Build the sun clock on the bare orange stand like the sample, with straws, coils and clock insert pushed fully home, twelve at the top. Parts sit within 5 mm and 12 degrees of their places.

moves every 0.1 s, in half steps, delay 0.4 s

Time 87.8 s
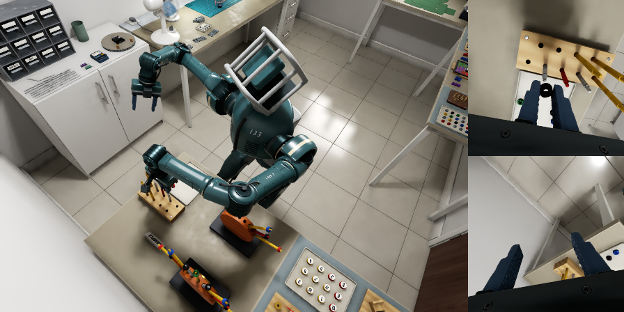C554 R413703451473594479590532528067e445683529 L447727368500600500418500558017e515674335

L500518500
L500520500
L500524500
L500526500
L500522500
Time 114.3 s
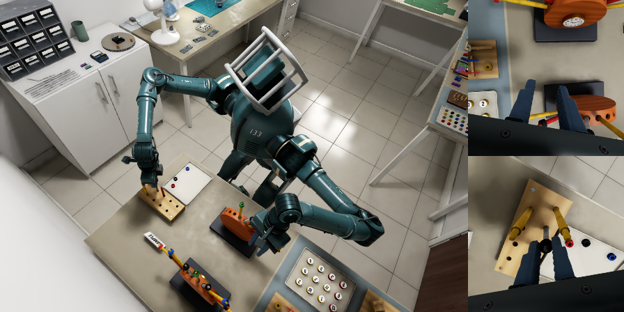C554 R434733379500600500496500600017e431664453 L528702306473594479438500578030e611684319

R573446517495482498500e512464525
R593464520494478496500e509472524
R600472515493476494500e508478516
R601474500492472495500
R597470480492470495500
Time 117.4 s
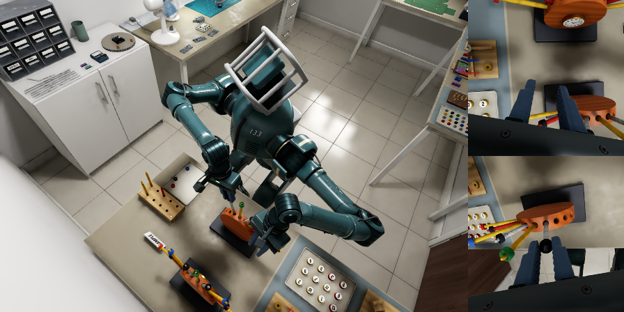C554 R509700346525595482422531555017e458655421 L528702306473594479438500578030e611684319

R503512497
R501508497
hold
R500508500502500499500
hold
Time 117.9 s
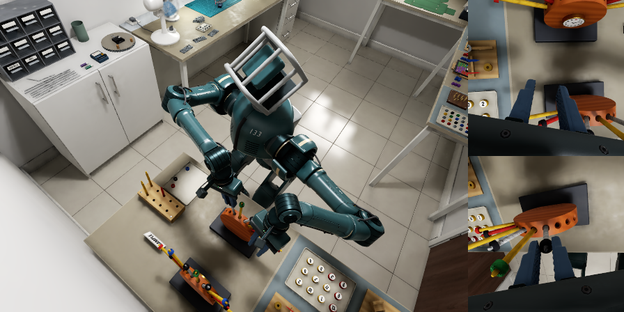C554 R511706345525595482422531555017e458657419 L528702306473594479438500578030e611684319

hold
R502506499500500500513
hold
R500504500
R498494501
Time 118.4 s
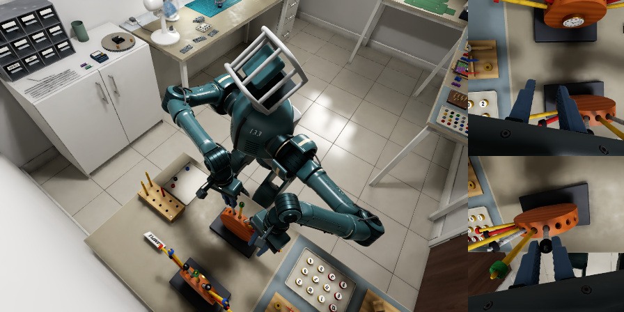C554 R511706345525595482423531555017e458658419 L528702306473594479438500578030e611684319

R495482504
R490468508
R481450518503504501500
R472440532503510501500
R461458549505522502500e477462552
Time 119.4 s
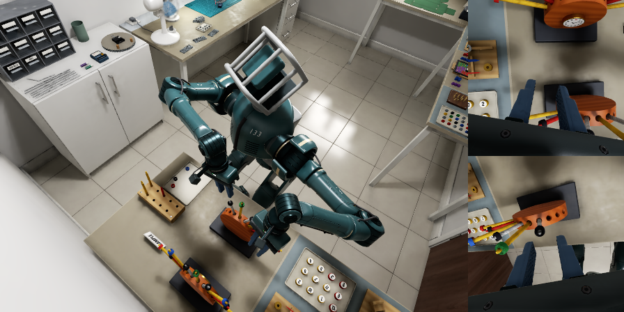C554 R502695355521596482431528567027e453650430 L528702306473594479438500578030e611684319

R452558570510536505500e472494560
R452566570510536503500e473500558
R453570567510536503500
R452572570510536505500
R454570569510536505500
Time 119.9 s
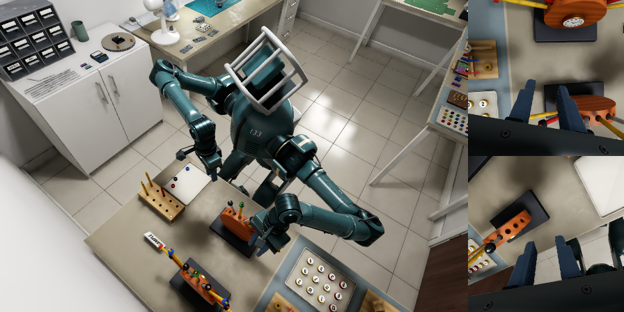C554 R488705374512598485457519588027e443647447 L528702306473594479438500578030e611684319

R454568569510534503500
R452566570510536503500e483510550
R454560569510536503500e488506547
R454556571510536505500
R456554568510534505500
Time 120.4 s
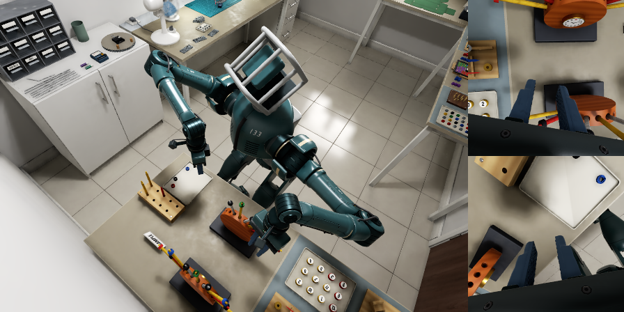C554 R477722390506599490485510598027e436650460 L528702306473594479438500578030e611684319

R462558557508530503500
R473562540505522502500
R484558521
R494546507e495514482
R498528501
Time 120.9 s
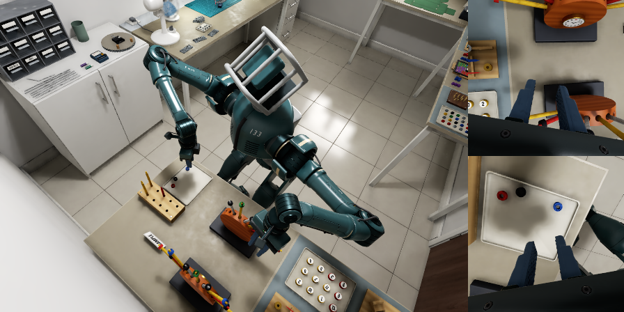C554 R464738408501600498517502599027e432654472 L528702306473594479438500578030e611684319

hold
R502500499500502500500
hold
hold
R496514500500512500500
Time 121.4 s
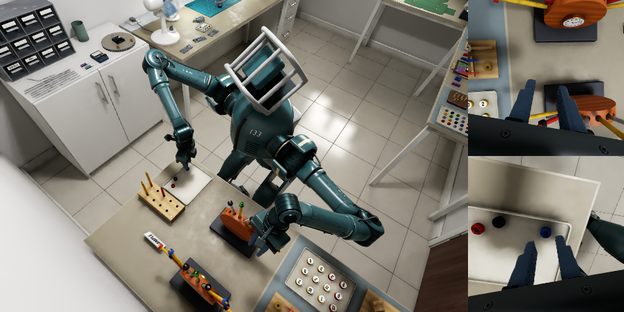C554 R462750412500600500524500597027e430658471 L528702306473594479438500578030e611684319

R494530500500526500500e489524494
R496536500500530500500e483538494
R498532501500524500500
R498524501500514500500
R500520500500504500497
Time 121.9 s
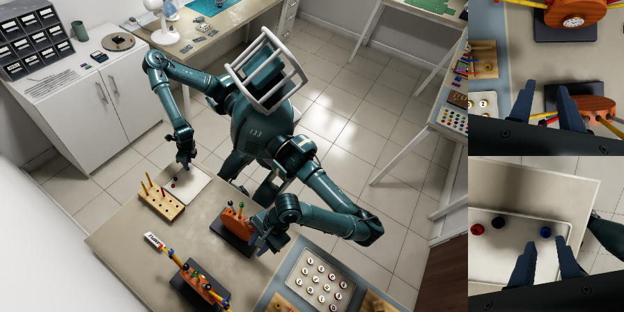C554 R461751412500600500530500595027e429660470 L528702306473594479438500578030e611684319

R500512500500500500497
R500506500
R500502500
hold
hold
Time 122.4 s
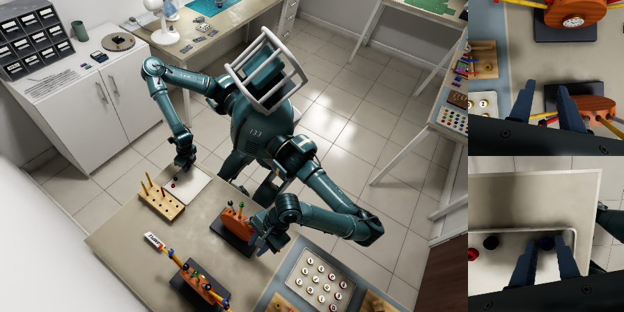C554 R461759412500600500544500590024e427665468 L528702306473594479438500578030e611684319

R500500500500500500489
hold
hold
hold
R500500500500500500494
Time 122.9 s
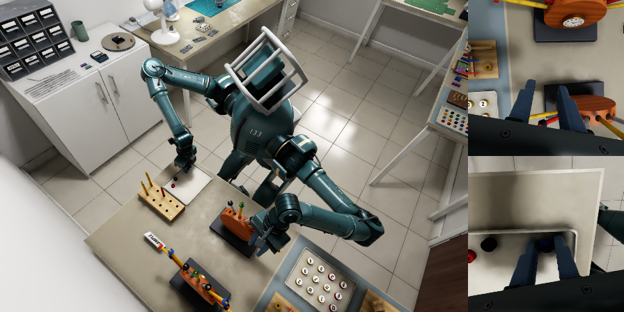C554 R461759412500600500544500590018e427665468 L528702306473594479438500578030e611684319

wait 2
R500472500
R497442497
R483422483500494500500
R468420467500486500500
R454426451502480499500
R444434442502476499500e507486485
R439438440500474500500e507488478
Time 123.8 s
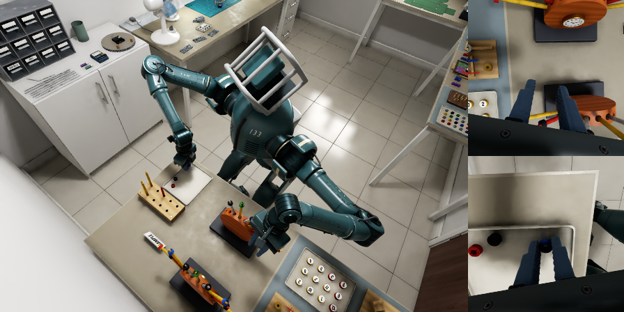C554 R459749411500600500542500591017e429661472 L528702306473594479438500578030e611684319

R439436440498472501500
R440436439500472500500
R440440439500472500500
R440444437501474502500
R440448437499476503500
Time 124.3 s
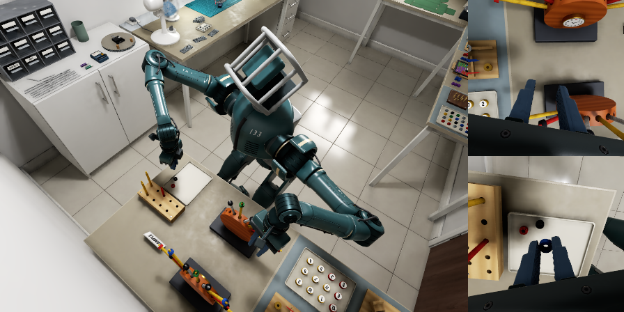C554 R445730396500600500521500598017e431657468 L528702306473594479438500578030e611684319

R442456439498480501500e515500443
R450466446500484500500
R461486459501488502500
R475506475
R489510489498498501500
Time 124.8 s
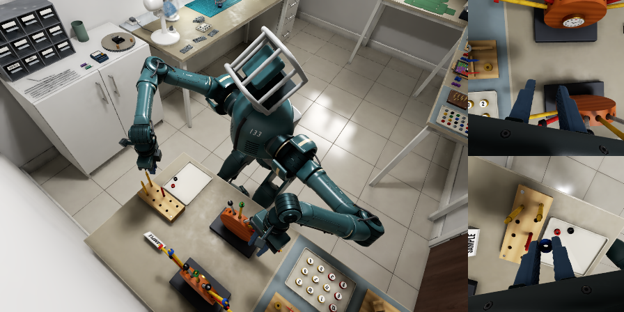C554 R429716379500600500499500600017e433658455 L528702306473594479438500578030e611684319

R497504497
hold
hold
R500514500
R502526499
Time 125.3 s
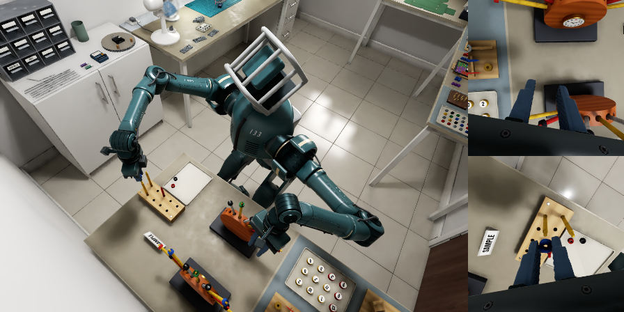C554 R424715373500600500493500600017e434660448 L528702306473594479438500578030e611684319

R502530499
R500524500
R500520500
R500520500
R500522500
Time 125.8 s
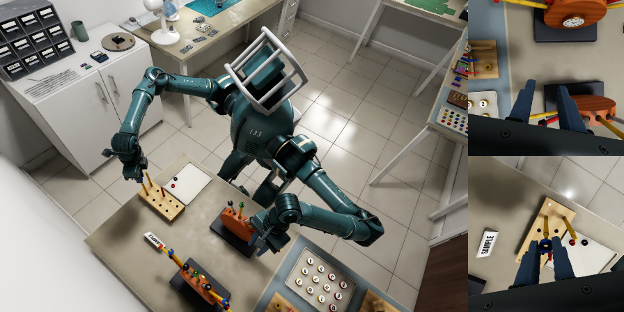C554 R424719373500600500493500600017e434662448 L528702306473594479438500578030e611684319

R498524501
R498524501
R498520501
hold
hold
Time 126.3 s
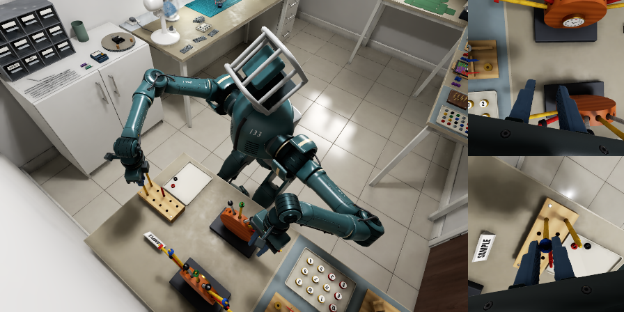C554 R424724373500600500493500600017e433664448 L528702306473594479438500578030e611684319

R501482502
R501452502
R502418499e516464498
R507404497499498498500e522458496
R526406494493490494500
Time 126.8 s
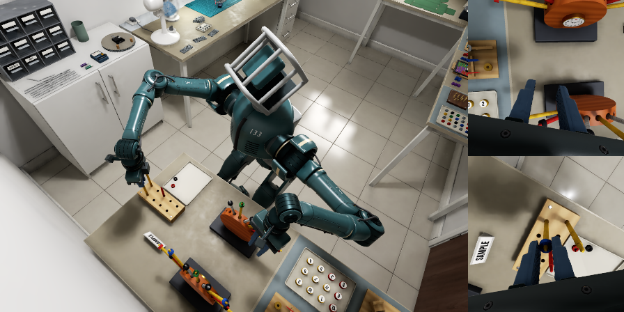C554 R424725373500600500493500600017e433664448 L528702306473594479438500578030e611684319

R547416488486484490500
R565428486482480487500
R577438483480476486500
R586454480479476484500
R593472479479476484500
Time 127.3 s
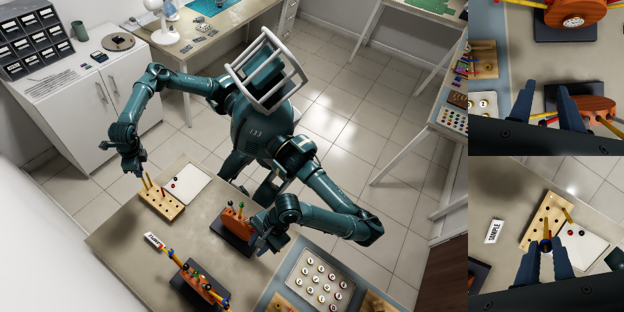C554 R431700372505600493486508599017e436655449 L528702306473594479438500578030e611684319

R598490477479476484500e497502508
R601502478479478484500e495506504
R603506478479478484500e493512498
R604506480481476484500e495514491
R604500480481476484500
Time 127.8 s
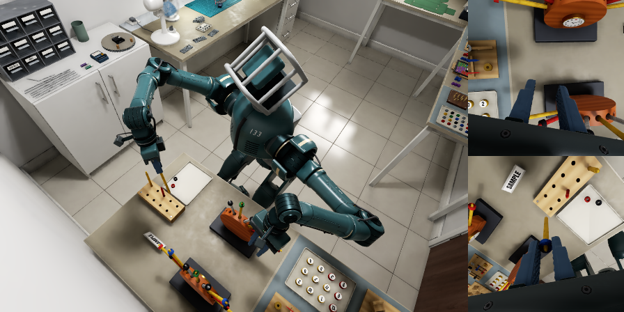C554 R452692367520596479468527591017e436653453 L528702306473594479438500578030e611684319

R599494479479476484500
R591488480480478486500
R579490483482482487500
R556504483490490491500
R534518487496494495500
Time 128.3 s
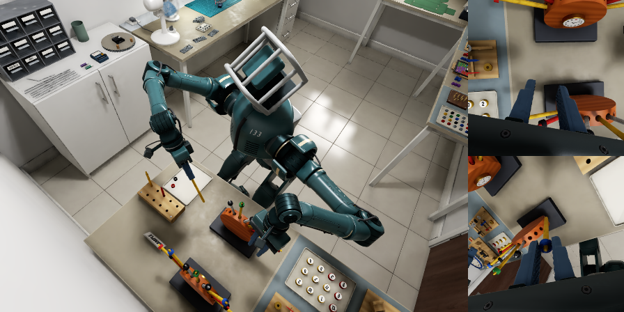C554 R480692362539587468456548576017e435657450 L528702306473594479438500578030e611684319

R514516492
hold
R500502500
hold
R499502498
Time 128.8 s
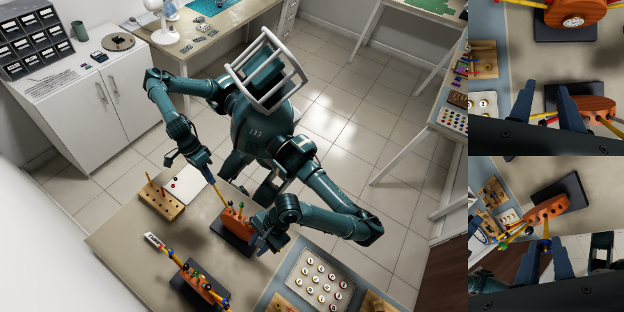C554 R493693358548581465452557567017e436660445 L528702306473594479438500578030e611684319

R502506493
R505510490
R506514489
R507514491
R510518492e504496494
R512520491e506496493
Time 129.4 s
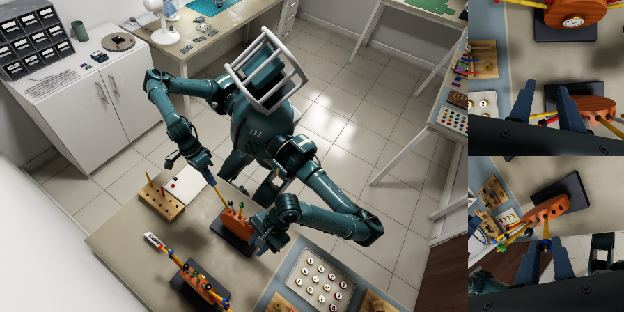C554 R494694357548581465452557567017e436660444 L528702306473594479438500578030e611684319

R514522491e505502490
R514522491e502508489
R510520492
R508516493
R507510495
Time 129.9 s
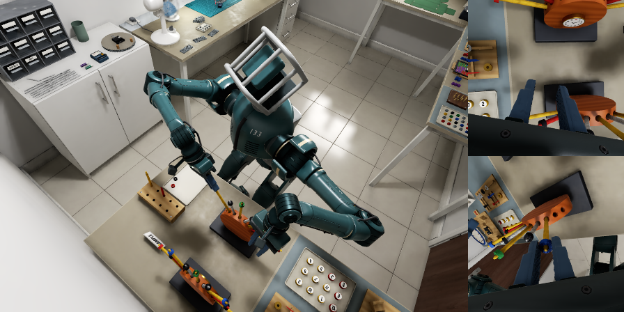C554 R497699355547581465452557567017e437661441 L528702306473594479438500578030e611684319

R505506496
hold
hold
R504508499
hold
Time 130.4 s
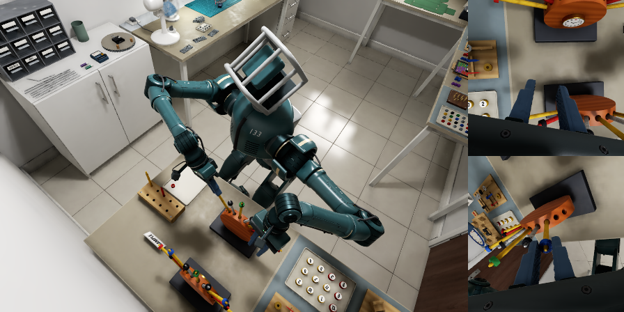C554 R498702353547581465453557567017e438662439 L528702307473594479438500578030e611684319

R504508499500500500513
R504506499
R502506499
R498498501
R497494503
R491484505
R483474513
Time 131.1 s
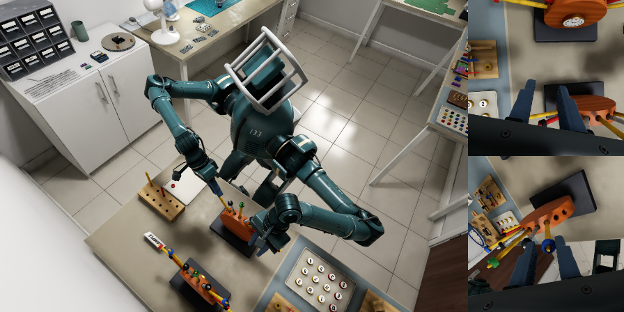C554 R499703353547581465452557567030e438662439 L528702306473594479438500578030e611684319

R471460524503504501500
R460452535505510502500
R453464539510520505500
R452488542515526507497
R453508544520530507500e501470542
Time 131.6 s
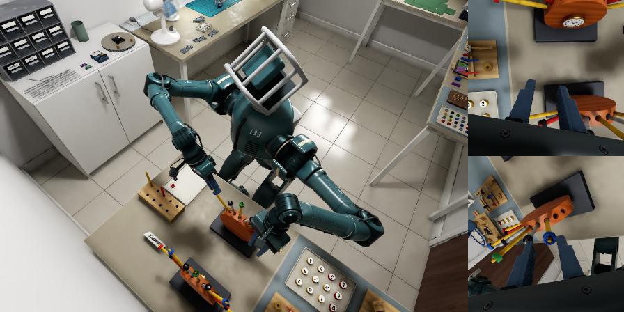C554 R494696357546581465454556569030e437660443 L528702306473594479438500578030e611684319

R453524544520532507500
R454538543518530508500
R454550541518530508500
R456560541518530508500
R454568543519532510500e499494526
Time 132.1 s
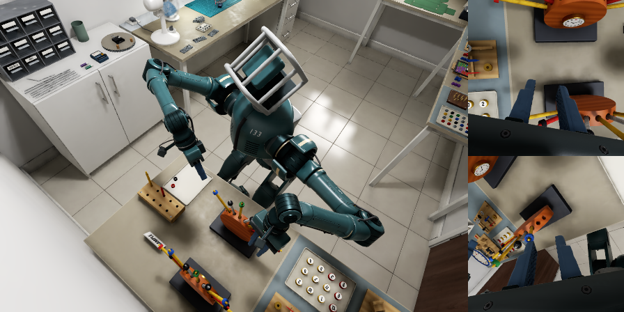C554 R482695367534588467468544584027e435654455 L528702306473594479438500578030e611684319

R456572542518530508500e500496522
R455574545520530507500
R455572545520530507500
R455570545518532508500
R456566542518532508500
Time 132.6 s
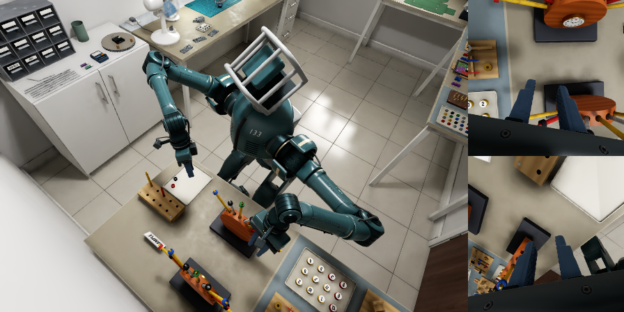C554 R470712378519595475491527596027e434653463 L528702306473594479438500578030e611684319

R457562544518530508500
R457556544518530508500e501498502
R459556544518530508500
R466560534515524507500
R474566527513518506500
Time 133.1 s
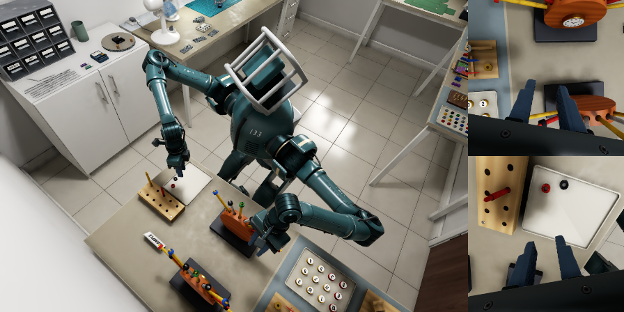C554 R458730390507599488518510598027e432655466 L528702306473594479438500578030e611684319

R486558514
R495546504
R500526500500500500500
hold
hold
